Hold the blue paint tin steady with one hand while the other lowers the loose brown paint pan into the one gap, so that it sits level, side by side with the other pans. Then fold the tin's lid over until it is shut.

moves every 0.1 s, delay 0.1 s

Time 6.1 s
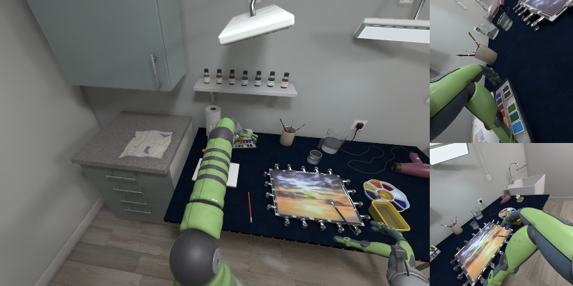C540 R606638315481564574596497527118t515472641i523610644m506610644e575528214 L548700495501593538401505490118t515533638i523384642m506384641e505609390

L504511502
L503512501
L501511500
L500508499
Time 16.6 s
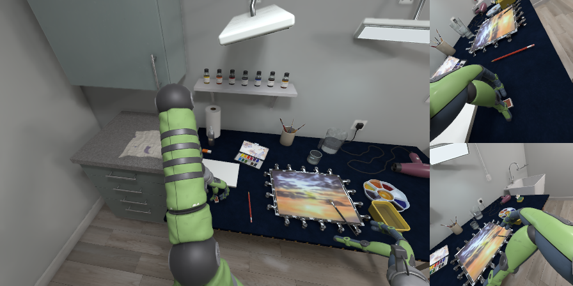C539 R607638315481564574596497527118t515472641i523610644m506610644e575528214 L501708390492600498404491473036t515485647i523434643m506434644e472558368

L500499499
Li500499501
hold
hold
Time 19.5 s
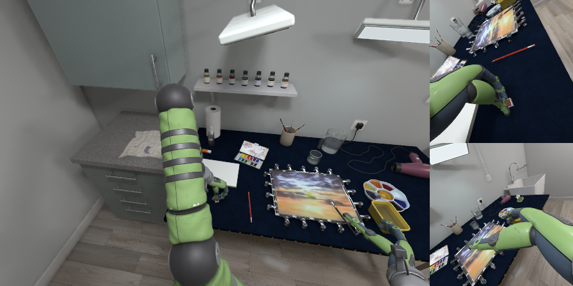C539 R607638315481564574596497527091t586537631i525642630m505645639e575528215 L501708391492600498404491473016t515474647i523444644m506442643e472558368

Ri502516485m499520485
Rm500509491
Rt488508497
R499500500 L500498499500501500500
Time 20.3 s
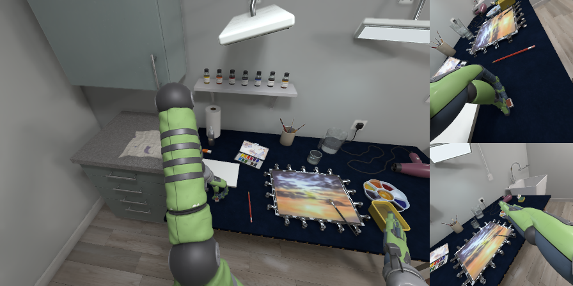C539 R605640317481566573595495529031t563622585i527662612m504673619e575528217 L502706392492600498404491474016t515474647i523444644m506442643e472557367

R476535543492485488500 L528473533500512501500
R472540549491483486500 L536481543500516501500
R470542552491481485500e482529567 L541489551500519502500
R469543554491481485500e479532565 L544494553500521501500
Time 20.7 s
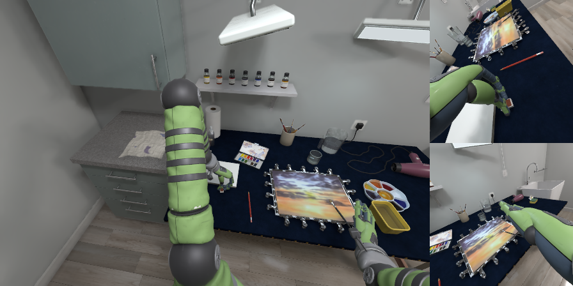C539 R598651330479574564588487545031t563622585i527662612m504673619e573533233 L510698402491600499401491486016t515474647i523444644m506442643e477554365

R468543553491481485500e476534562 L545496554500521501500
R468544553491481485500e475537559 L545497553501522501500t502490500i499506497
R467544553491481485500e473539555 L545497554501521501500
R468544554491481485500e473542552 L545497553501521502500
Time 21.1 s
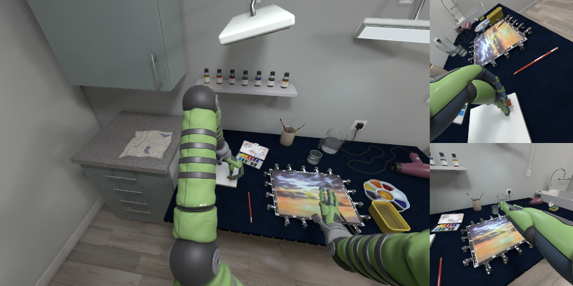C540 R588666346479583551574480564031t563622585i527662612m504673619e566543252 L524697419490599501401490509016t515474647i522444643m506442643e489561371

R468543554491481485500e472544549 L545497554501521502500
R468544554491480485500e472547546 L545498554501521501500
R467544554491481485500e473549543 L545500554501518501500
R467544553491481485500e475552540 L543503552501515501500
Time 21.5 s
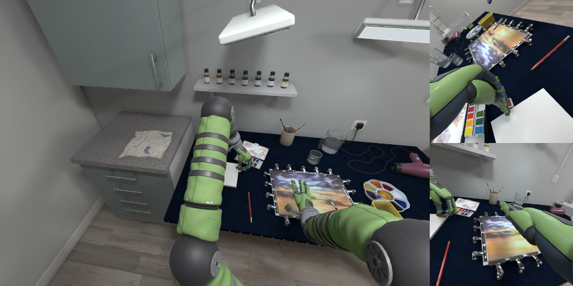C540 R578680363484591538555476580031t563622585i527662612m504673619e558557268 L537697437489599504406488531016t515474647i522444643m506443643e501573378

R467544554491481485500e477555537 L540505548501510501500
R467544554491481485500 L535507542t499505500i501497503m500501501
R468543555492481485500 L527506532
R475534544494485488500 L517504521
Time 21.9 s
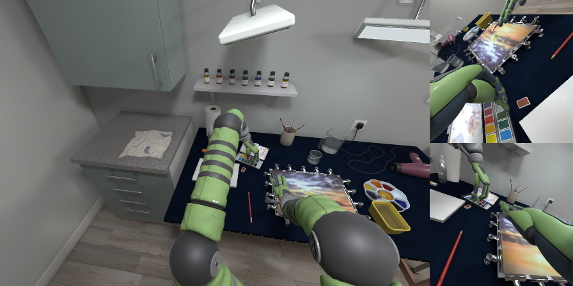C540 R569695379492596525534479592031t563622585i527662612m504673619e550573279 L550699452488599505410487541006t516468647i522447643m506445643e511591384

R485521527
R494508511
hold
hold
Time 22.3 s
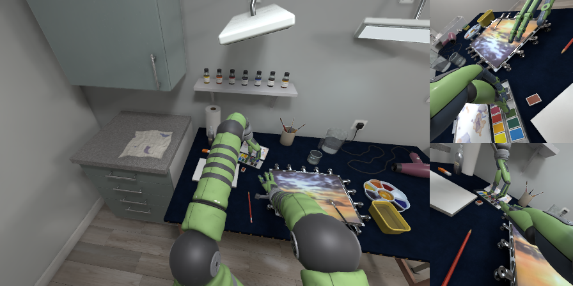C540 R566703384498598521524480595031t563622585i527662612m504673619e548586281 L556701452488599506410487542011t516472647i523446644m506446644e515600382

hold
L498499496t499503500i500498500m500498500
L495499492t499508500i500492500m500492500
L491499486500500499500
L487500481499500498500t500506500m500495500
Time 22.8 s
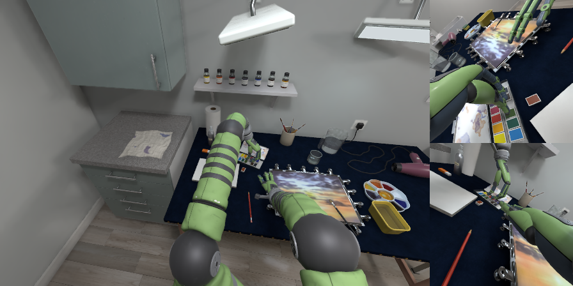C540 R564702388498598521522480595031t563622585i527662612m504673619e548586285 L552700455488599505410487541016t515474647i523443644m506443644e513598386

L482501474
L479502471499499498500
L480505471499499498500
L483509475499499498500
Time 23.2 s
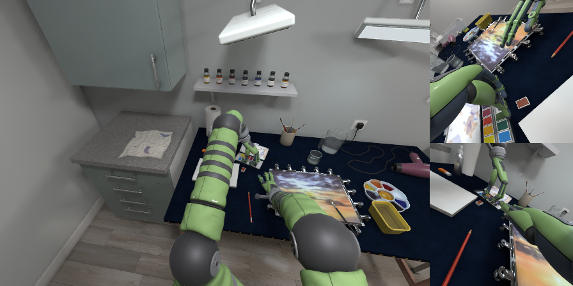C540 R564702388498598521522480595031t563622585i527662612m504673619e548586285 L548701449490599505409489541027t515480647i523438644m506438644e509590384

L489511483
L494511490
hold
hold
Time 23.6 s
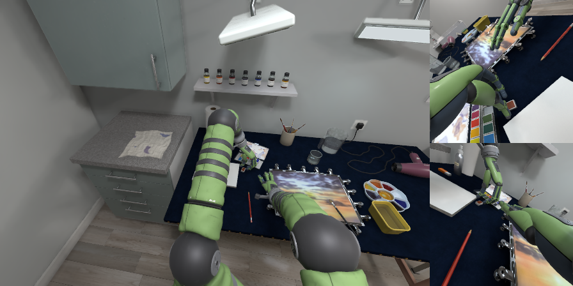C540 R564702388498598521522480595031t563622585i527662612m504673619e548586285 L544704443492600504409491540027t515480647i523438644m506438644e506587384

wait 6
L500498499
hold
hold
L500501498
L500503498
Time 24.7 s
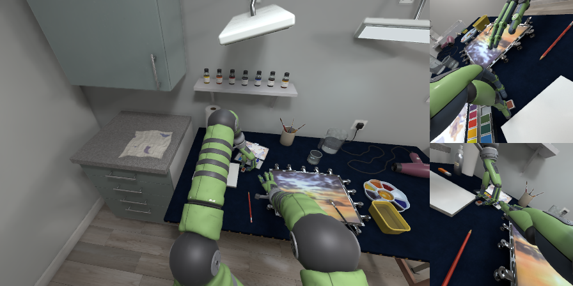C540 R564702388498598521522480595031t563622585i527662612m504673619e548586285 L544705443492600504409491540027t515480647i523438644m506438644e506587384

L500505497
L499505498
L499504498
hold
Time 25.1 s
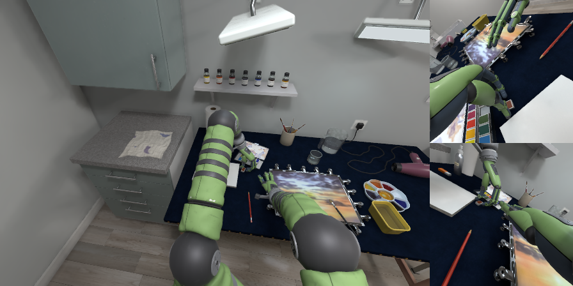C540 R564702388498598521522480595031t563622585i527662612m504673619e548586285 L544707442492600504409491540027t515480647i523438644m506438644e506588384

hold
L500500498
L501498498
Lt500499500
L501500498
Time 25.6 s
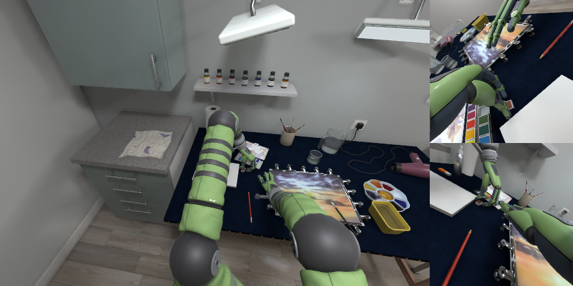C540 R564702388498598521522480595031t563622585i527662612m504673619e548586286 L544707442491600504409491540028t515481647i523438644m506438644e506588384

hold
L500501498
hold
hold
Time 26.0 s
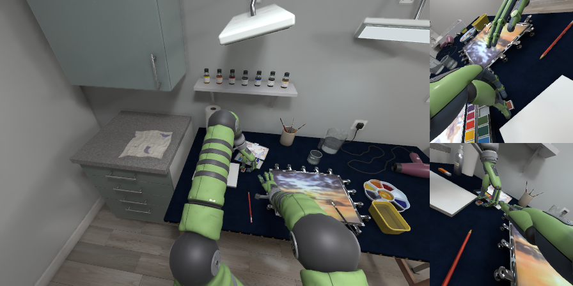C540 R564702388498598521522480595031t563622585i527662612m504673619e548586285 L544707442492600504409491540027t515480647i523438644m506438644e506588384

hold
L500499499
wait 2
L499499499t500495500i500506500m500505500
L499500499
Lt500495500i500506500m500505500
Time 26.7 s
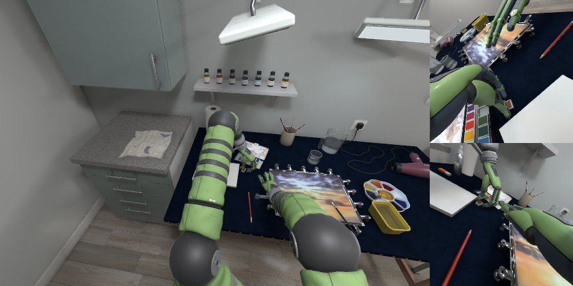C540 R564702388498598521522480595031t563622585i527662612m504673619e548586285 L544707442492600504409491540025t515479647i523439644m506439644e506589384

L499499499t500499500i500501499m500501500
Lt500496500i500502498m500501499
Lt500492500i499504498m500502499
L499499499t501490500i499505498
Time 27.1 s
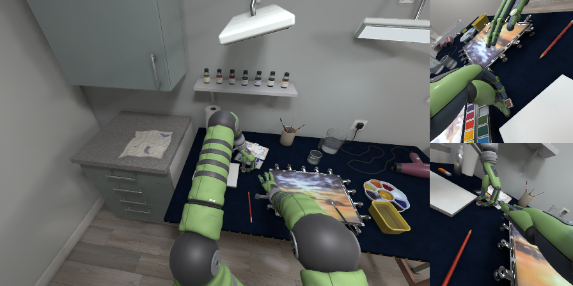C540 R564702388498598521522480595031t563622585i527662612m504673619e548586285 L544708442492600504409491540018t515476647i523443643m506442644e506589384

hold
Lt501491500i500506499m500504499
hold
hold
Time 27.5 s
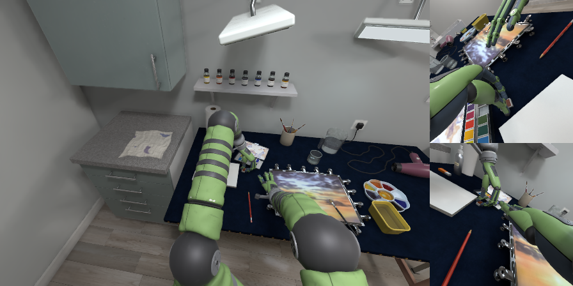C540 R564702388498598521522480595031t563622585i527662612m504673619e548586285 L544708442492600504409491540016t515474646i523444644m506443644e506589384

hold
R499501503 L499496499
R499503508499499499500 L499492499
R498508518499498499500 L499484499
R497512528499497498500 L501478500
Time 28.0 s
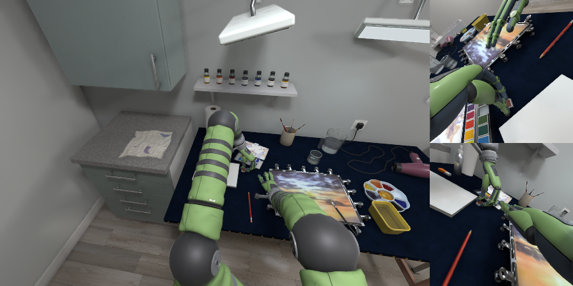C540 R564702389498598521522480596031t563622585i527662612m504673619e548587286 L544707442492600504409491540016t515474646i523445644m506443644e506588384

R496517538499497497500 L506478507
R494520547498496497500 L512483515500500501500
R495521547498496497500 L517490522501500502500
R495519543499496497500 L520495526
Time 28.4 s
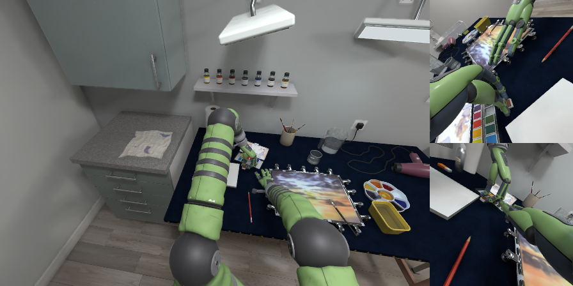C540 R563707400500598519518482597031t563622585i527662612m504673619e551598290 L545701444492600504409491540016t515474646i523445644m506443644e506586384

R497514532 L521498525501499502500
R498509522500498498500 L518500523501499502500
L514500518
L510500513
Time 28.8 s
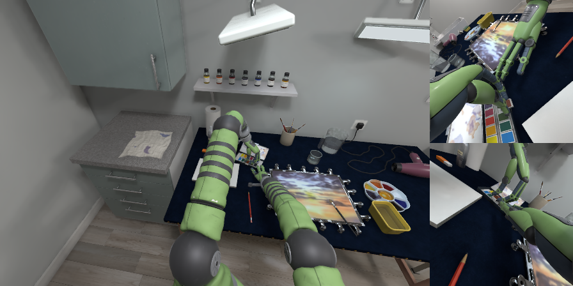C540 R564714407503599517516483597031t563622585i527662612m504673619e555619288 L554701448489599504409489541016t515474646i523445644m506443644e513595382

R500499501501500500500 L506499507
L502499502501500500500
hold
L500499499
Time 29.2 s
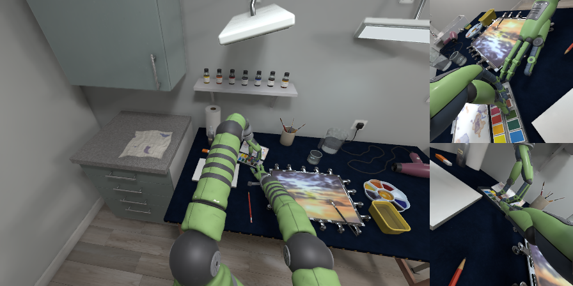C540 R562713413503599517514483598031t563622585i527662612m504673619e555621292 L554701456489599505409488539016t515474646i523445644m506443644e513600386

hold
hold
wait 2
R499498497
R499497496
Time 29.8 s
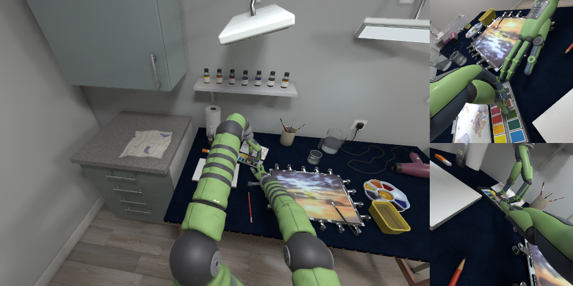C540 R562714413503598517514483597031t563622585i527662612m504673619e555621292 L554701456489599505409488539016t515474646i523445644m506443644e513600386

hold
Lt502490500m499504498
hold
hold
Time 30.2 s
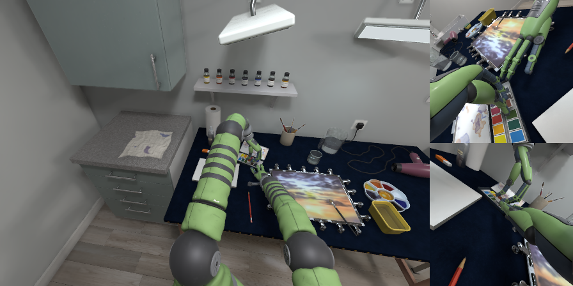C540 R562713413503598517514483597031t563622585i527662612m504673619e555620292 L554701456489599505409488539016t515474646i523445644m506443644e513600386

R499501498
R499504498 L500500499
R499507498 L500501499
R500508498 L499502498
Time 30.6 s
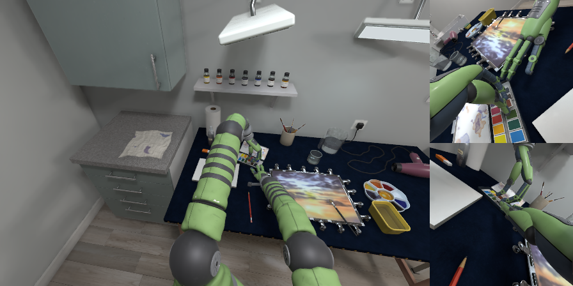C540 R561714413503598517514483597031t563622585i527662612m504673619e555620292 L554701456489599505409488539016t516475646i523445644m506443643e513600386

R500508499 L499502498
R500506499 L499502498
R500505499 L500502499
R500504498
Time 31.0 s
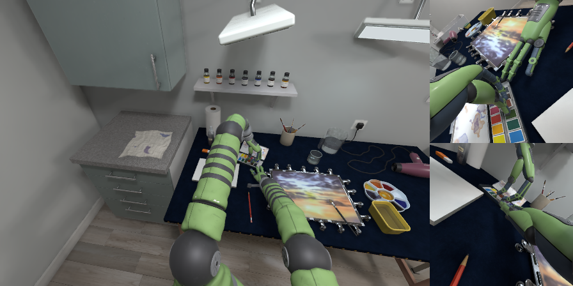C540 R561717413503598517514483598031t563622585i527662612m504673619e555623292 L554702456489599505409488539015t516474646i523445644m506443643e513600386

R500503498
Rm500499502 L500499498
hold
hold
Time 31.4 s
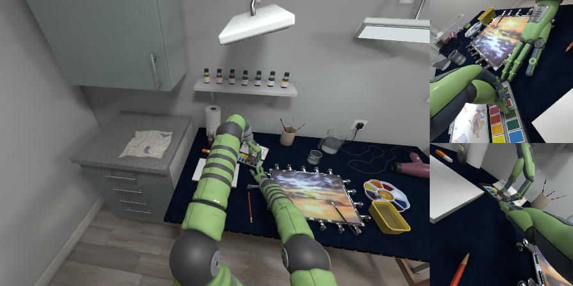C540 R562718413503598518514482597032t563622585i527662612m505675618e555625292 L554703456489599505409488539015t516474646i523445644m506443643e513601386

Lt500491500i499506498m500503499
Rm499498502 Lt498506500i500497502m501499502
Li501496502
hold
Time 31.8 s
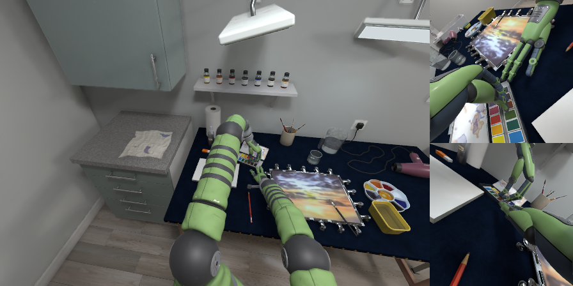C540 R562718413503598518514482597032t563622585i527662612m504674618e555625292 L554703456489599505409488539006t515468647i523449643m506446643e513601386

hold
R500499498500500500500 Li500499500
Rm500498503 Lt509496500i501490502m500498501
Lt541477494i503466504m500481508
Lt559453476i504427493m500439508
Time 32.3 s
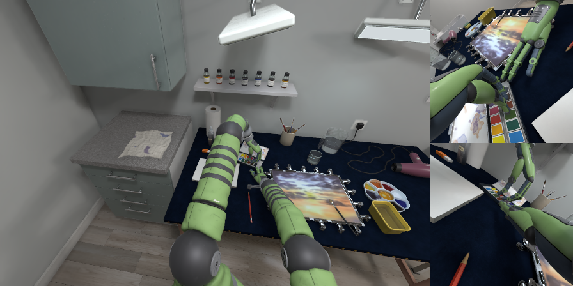C540 R562718413503598518514481597032t563622585i527662612m504674618e555624292 L554703456489599505409488539013t520471647i524441645m506444645e513601386

Rm499498502 Lt551434456i504413475m499403489
Rm499499501 Lt515430446i501434472m499400470
Rm502500500 Lt493451460m497430466
R499498499 Lt491478481i498490491m498471477
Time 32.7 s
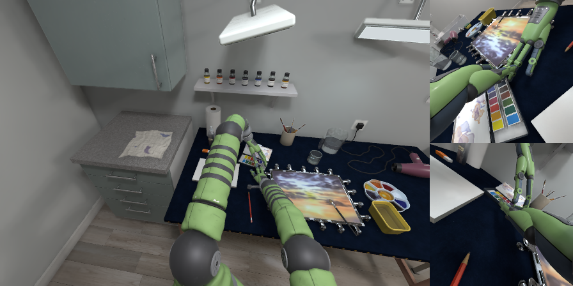C540 R562718413503598518514482597031t563622585i527662612m503674619e555625292 L554703456489599505409488539034t579395597i528349624m506342634e513601387

R499497498m501499501 Lt495497498i496505504m499497497
Rm501499500 Lt498513511i490533522m499531520
Lt488529516i489579530m499600520
R500499498 Lt473545512i492591520m502629473
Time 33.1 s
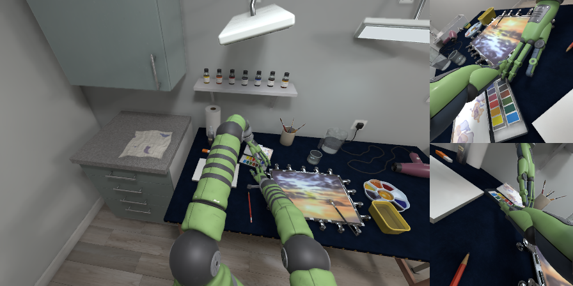C540 R562718413503598518514482597031t563622585i527662612m504673619e555624292 L554703456489599505409488539019t569389593i520364635m504347636e513601386

Rm501499501 Lt458555497i496571504m503599437
Rm500501500 Lt465543490i500541496
Rm500499501 Lt479523492i501518496m501506474
Rm500500501 Lt492510496i500508497m500501494
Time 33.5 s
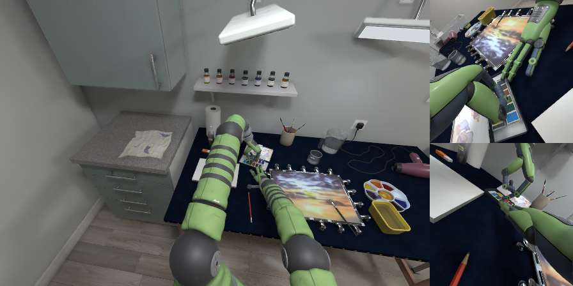C540 R562718413503598518514482597031t563622585i527662612m504674619e555625292 L554703456489599505409488539000t527446594i515450647m506466584e513601386

Rm499500500 Lt497504498i500505498
R500497498 L501499498i500504499
R500494497 L502499497
R500493495 L505499495
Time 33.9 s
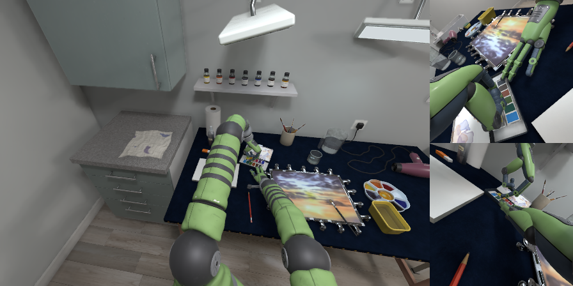C540 R562718413503598518514482597031t563622585i527662612m504674619e555624292 L554703456489599505409488539000t522452591i515458644m506467581e513601386

R499494492 L507499494
R499499491m501500500 L510500492
R499502492 L512501491
R500505495 L513501490
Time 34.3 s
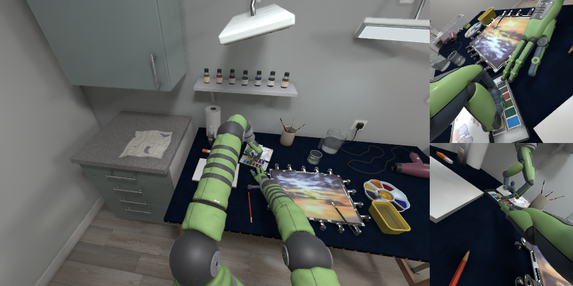C540 R562716411503598518514482597031t563622585i527662612m504674619e554620292 L556703454489599505409488539000t522452591i515459644m506467581e514600386

R500506497 L512500490
R500505498 L510500492
L507500494
L504499496
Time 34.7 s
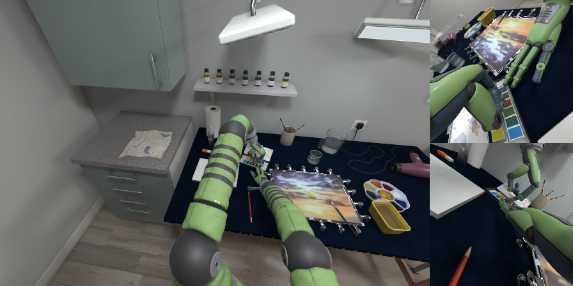C540 R562718411503598518514481597032t563622585i527662612m505675617e554621292 L560704452489599505409488539000t522452591i515459644m506467581e516599385

Rm499498503 L502499497
Rm499497503
Rm499496504
Rm500497503
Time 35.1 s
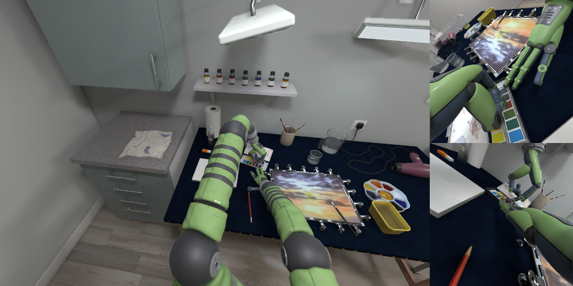C540 R562719411503598519514481597032t563622585i527662612m504676616e554621292 L561704452489599505409488539000t522452591i515459644m506467581e516599385

Rm500496505
hold
Rm500495506 L500501498
L500503499
L500505499
Rm501495506 L500505499
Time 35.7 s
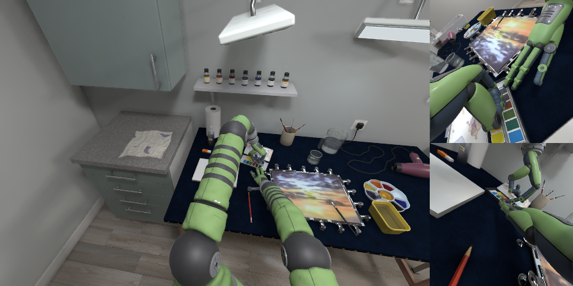C540 R562719411503598519514481597032t563622585i527662612m504675617e554621292 L561705452489599505409488539000t522452591i515459644m506467581e516599385

Rm501494506 L499504499
L499504499
Rm500494506 L499504498i500497500
L499503498
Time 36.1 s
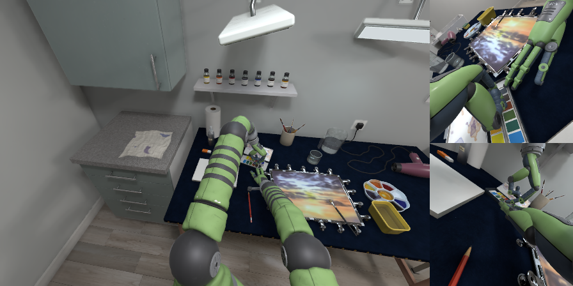C540 R562718411503598519514481597032t563622585i527662612m504674618e554621293 L561705452489599505409488539000t522452591i516461643m506467581e517600385

Rm500494507 L500503498i499496501
L500502497
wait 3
L501501497i499495503
L502500497i499494503
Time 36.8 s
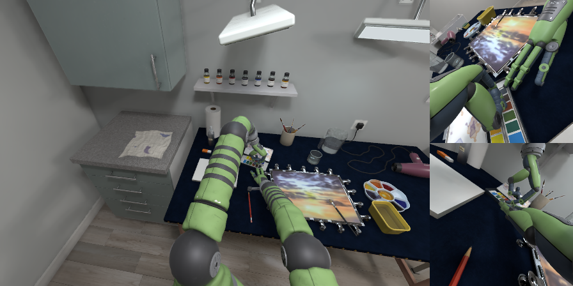C540 R562718411503598519514481597032t563622585i527662612m504674618e554621292 L562706451489599505409488539000t522452591i516462641m506467581e517600385

L503500496i498493504
L503500496i498492504
Li498491504
Rm501494507 L502500498i498491504
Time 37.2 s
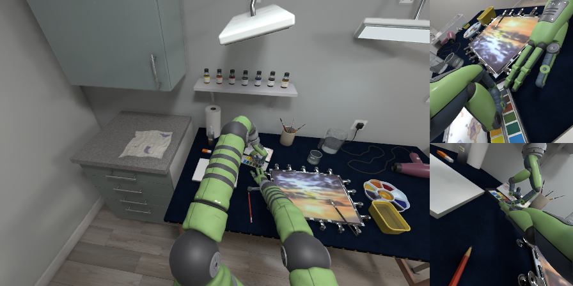C540 R562718411503598519514481597031t563622585i527662612m504674618e554621292 L563706451489599505409487539000t522452591i516461643m506467581e517600385

L500496500i498491504
R499501497 L498493502i498491504
L498491509i498491504
L498491516
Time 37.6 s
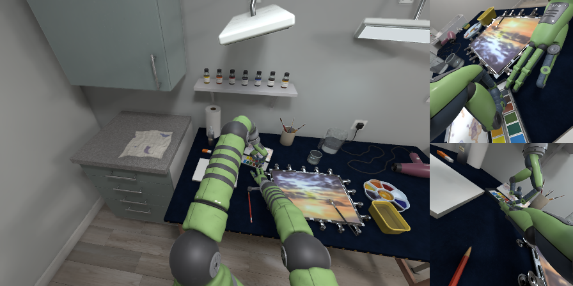C540 R562718411503598519514481597032t563622585i527662612m504674619e554621292 L563705451489599505409488539000t522452591i514455646m506466581e517600385

L499493523i500500501
L500496525i501503499
L500500523
Rm501494506 L500503517i500503499
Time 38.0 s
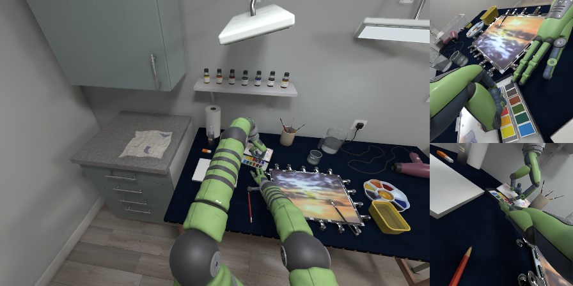C540 R562718411503598519514480597031t563622585i527662612m504674619e553621292 L562703458489599505409488539000t522452591i515454647m506467581e517607386

L499505511i500502499
L498506505
L499505501
L499504499i500501499
